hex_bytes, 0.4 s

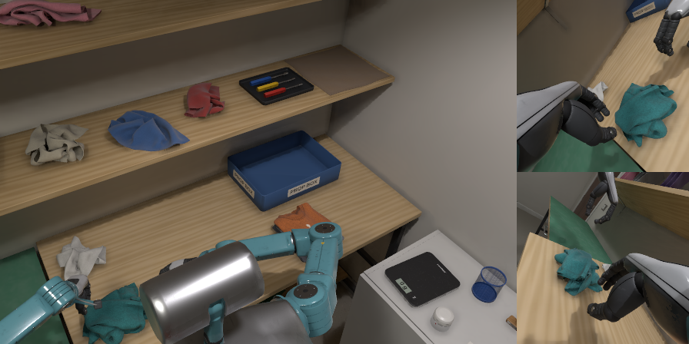R -206 1194 848, -32 95 -1, -94 -32 10, 38, tips 15 20 124, 21 73 125, 4 73 126. L -430 1119 730, -1 100 0, 17 0 -99, 23, tips 15 -28 124, 21 -66 125, 4 -66 125. Base. Camera 1311, 3 65 76, 100 -4 0

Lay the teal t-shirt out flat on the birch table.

9798BF9A868681674F9A2800800800800800800800800800800800800800800800C14800800800800800800800800800800800800
